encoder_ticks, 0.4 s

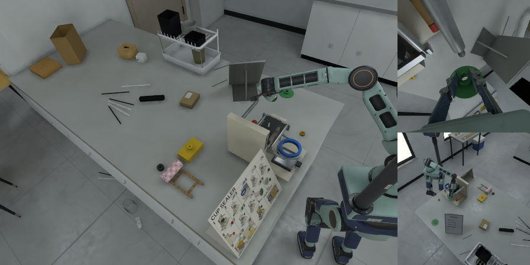R joints -30 52 50 76 100 -74 -38, 508 481 260, 61 -8 -79, 59 71 38, 34. Torso joints 371. Base. Camera -527 616 1243, 60 18 -78, 14 -98 -11
1701,2641,2613,2917,3190,1202,1610,34,371,0,0,2048

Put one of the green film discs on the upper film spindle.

1597,2682,2610,2797,3197,1117,1472,20,371,0,0,2048
